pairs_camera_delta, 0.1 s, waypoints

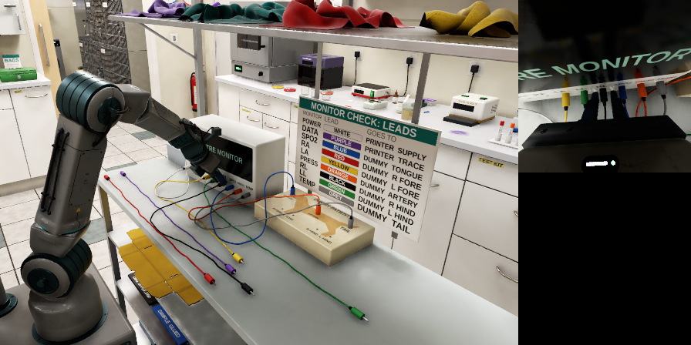R -125 24 1227, 41 60 69, 67 31 -67, 22. Base. Camera 1437, 1 -92 -40

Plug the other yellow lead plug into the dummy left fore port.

position x=+6 y=-10 z=-29 rotation rx=+0.5 ry=+12.0 rz=+3.9 grip=-3 | base forward=+0 left=+0 turn_left=+0.0
